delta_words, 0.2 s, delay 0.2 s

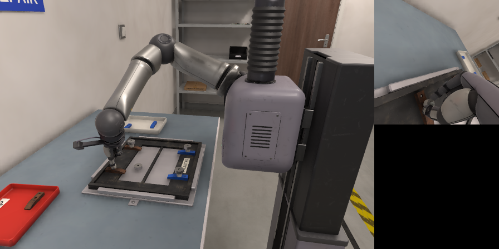R -229 422 668, 0 100 0, -26 0 97, 3, tips 13 28 104, 13 51 105, 6 37 57, -8 34 51. Base. Camera 458, 0 40 92, 100 0 0

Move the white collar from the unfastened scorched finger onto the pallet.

R right 1 up 28 away 5 cw 1 close 3t501509498i501493498m500500496r500500497
